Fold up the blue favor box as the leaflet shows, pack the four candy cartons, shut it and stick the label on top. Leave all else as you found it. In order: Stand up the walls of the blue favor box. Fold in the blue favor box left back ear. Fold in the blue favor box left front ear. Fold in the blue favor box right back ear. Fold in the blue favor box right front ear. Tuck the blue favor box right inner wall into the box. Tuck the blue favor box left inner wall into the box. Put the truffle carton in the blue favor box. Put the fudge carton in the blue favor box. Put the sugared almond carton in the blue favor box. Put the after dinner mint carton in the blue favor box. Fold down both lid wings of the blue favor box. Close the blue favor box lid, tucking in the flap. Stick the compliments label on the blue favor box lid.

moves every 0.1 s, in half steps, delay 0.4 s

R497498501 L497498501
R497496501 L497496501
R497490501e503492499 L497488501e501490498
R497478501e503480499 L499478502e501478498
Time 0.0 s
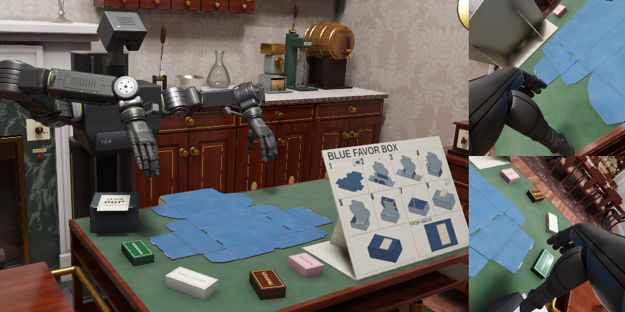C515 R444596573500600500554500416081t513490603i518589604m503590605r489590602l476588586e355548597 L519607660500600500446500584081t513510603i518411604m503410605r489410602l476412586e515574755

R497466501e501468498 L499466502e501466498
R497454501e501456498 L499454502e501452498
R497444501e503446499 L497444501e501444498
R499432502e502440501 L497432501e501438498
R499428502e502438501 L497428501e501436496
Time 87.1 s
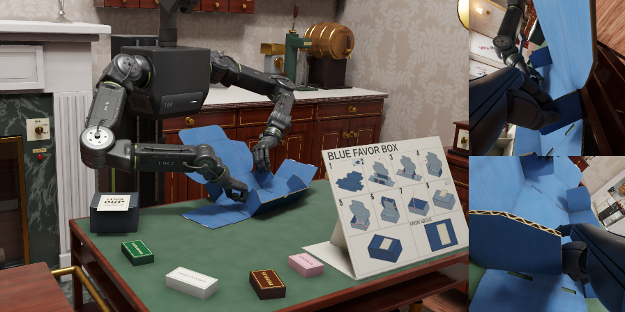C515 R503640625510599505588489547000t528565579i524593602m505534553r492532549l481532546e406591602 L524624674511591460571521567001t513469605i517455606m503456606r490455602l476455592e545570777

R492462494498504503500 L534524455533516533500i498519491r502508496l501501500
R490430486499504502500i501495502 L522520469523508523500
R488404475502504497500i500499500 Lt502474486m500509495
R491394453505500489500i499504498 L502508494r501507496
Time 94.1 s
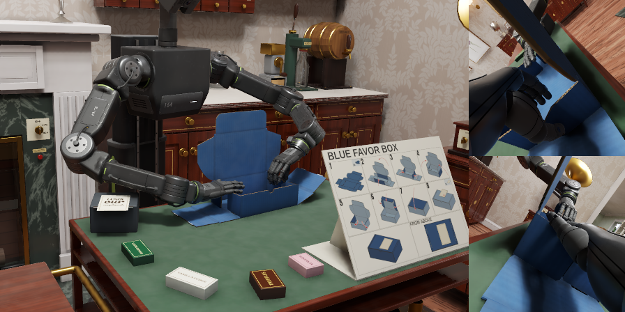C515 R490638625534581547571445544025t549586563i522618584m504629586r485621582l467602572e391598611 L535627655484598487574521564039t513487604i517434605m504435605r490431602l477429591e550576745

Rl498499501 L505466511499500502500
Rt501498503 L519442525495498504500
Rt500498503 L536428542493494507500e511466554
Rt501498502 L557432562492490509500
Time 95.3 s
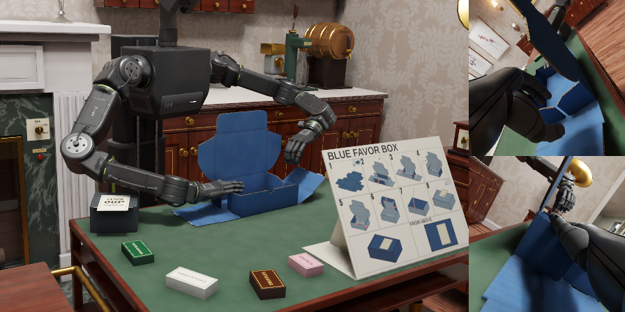C515 R490638625534581547571445544024t546587563i522619584m504629586r485621582l466604571e391598611 L550613670480595477564531570040t513487604i517434605m504434605r490434602l477432591e550570761

Rt501498503 L541584543466480520500
Rl499498502 L523572526474484516500
hold
Rt502497503
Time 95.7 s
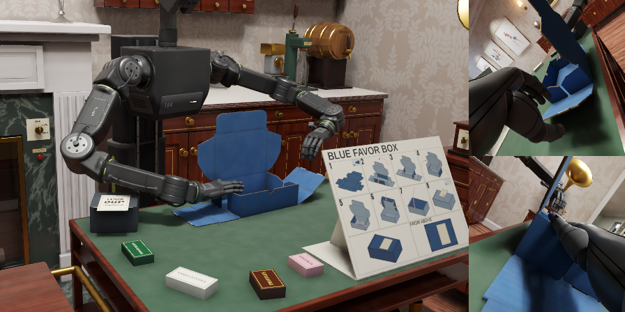C515 R490638625534581547571445544024t547587562i522619584m504629586r485621582l466603571e391599611 L565615685476590464551543575040t513487604i517434605m504434605r490434602l477432591e547569773

L499506502
Rt502498502l499499501 L497502501
hold
hold
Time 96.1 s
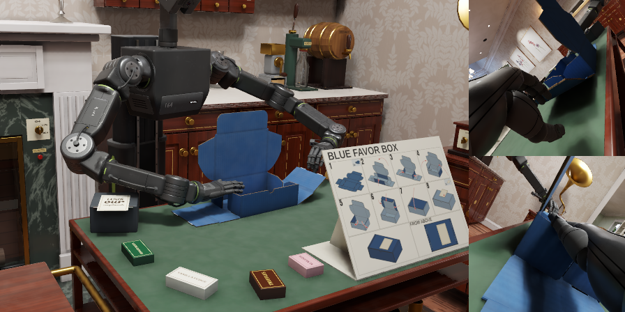C515 R490638625534582547571445544024t547587563i522619584m504629586r485621582l466603572e391599611 L569625689472582450540557571040t513487604i517434605m504434605r490434602l477432591e544577773

hold
hold
Ri500502497 L498498496
hold
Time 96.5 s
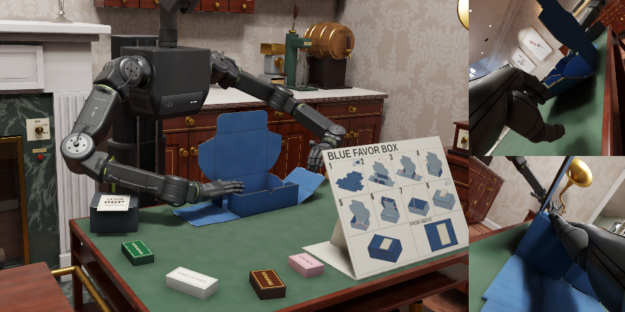C515 R490638625534581547571445544024t547587562i522619584m504629586r485621582l467603572e391599611 L569626689472582450540558571040t513487604i517434605m504434605r490434602l477432591e544577773

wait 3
L494504477500504500500
Rt501498503 L488508455500506500500
L478510434500510500500
R497510501 L474506426498512499500
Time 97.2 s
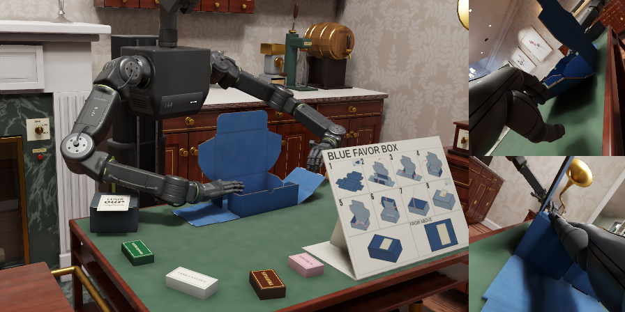C515 R490638625534581547571445544024t547587562i522619584m504629586r485621582l467603571e391599611 L569626688472582450540557571040t513487604i517434605m504434605r490434602l477432591e544577773

Rt502497503 L466490430497516501500
L457472439496522502500
Rt501497503 L453458445496528502500
R499510502 L450454449497532501500
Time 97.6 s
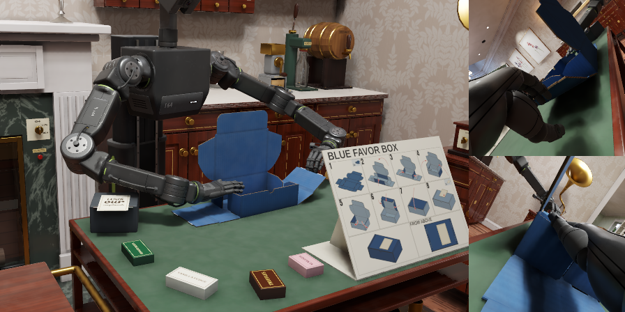C515 R490638625534581547571445544024t547587562i522619584m504629586r485621582l467603571e391599611 L567627682470582451542558570040t513487604i517434605m504434605r490434602l477432591e545579769

Rt501498503 L450454449500538500500
Rt504497502l498499501 L446456448501540498500
L444462447502536497500e514486434
Rt501498503 L442468447502530497500
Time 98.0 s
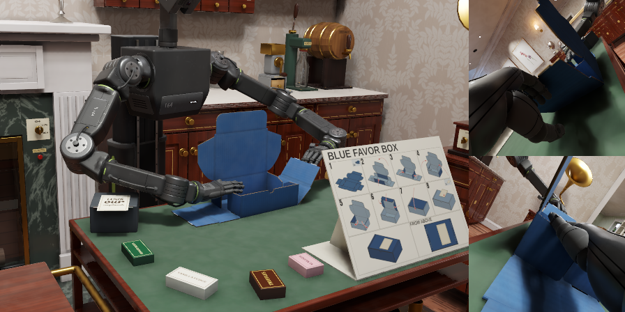C515 R490638625534581547571445544024t546587563i522619584m504629586r485621582l467603571e391598611 L560623672463581453550559563040t513487604i517434605m504435605r490434602l477432591e546581761

L439480448502520497500m499499501
Rt502498502l499499502 L435494450
Rt500498502 L434510452502504497500
Rt500498502 L439524455506500492500m500498500
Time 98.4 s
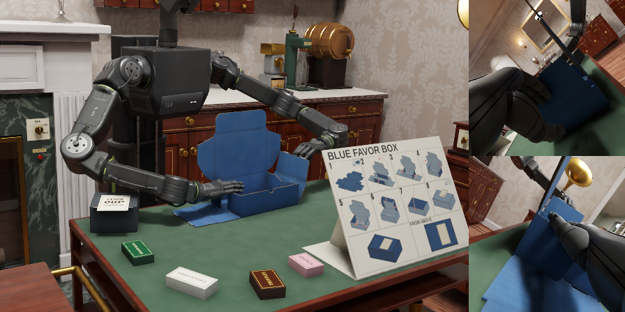C515 R490638625534581547571445544025t548586562i522619584m504629586r485621582l466603571e391598611 L552617664456581462562558552040t513487604i517434605m504435605r490434602l477432591e548580752

Rl499497503 L450536463518500478500
Rt503498502l499496504 L462544471528500463500e510478478
Rt504498502l498497503 L472546481534500455500e516466477
Rl498499501 L482546487534500455500e515462479
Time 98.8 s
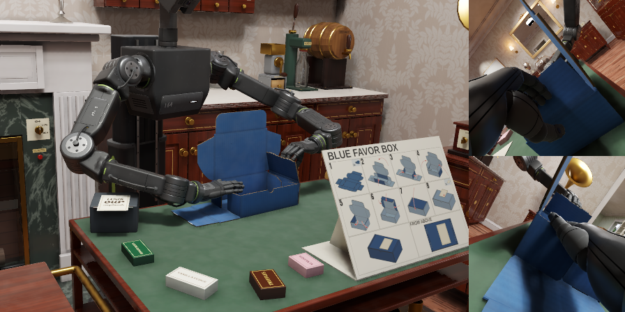C515 R490638626534581547571445544024t546587562i522619583m504629586r485621582l467604571e391598611 L542616657455582466566557549040t513487604i517435605m503435606r490434602l477432591e548580746

Rt500498503l498500500 L488542492532500457500
R500510500 L492542494532500457500m501500501
Rl498500500 L492540494531500458500
Rt500498503l498499501 L493538495529500459500
